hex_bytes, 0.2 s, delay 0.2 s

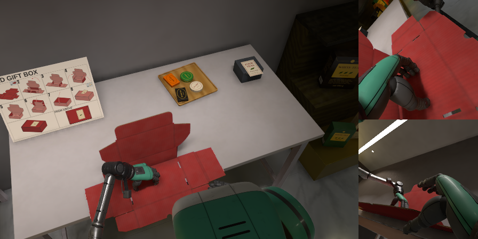R 141 1155 515, -100 4 7, -4 -100 1, 93, tips 15 -7 124, 21 101 126, 4 101 126, -13 101 122, -28 101 104. L -122 1156 566, -1 100 1, -92 0 -39, 64, tips 14 -8 125, 19 -87 125, 4 -85 125, -12 -86 122, -27 -87 110. Base. Camera 1174, 1 78 62, 100 -1 0

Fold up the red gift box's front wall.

87C8BC90882C8017FF07080080080080080080080080080080080080080080080080080080080080080054A80080080080980C80D800800800800800800800800800800800800
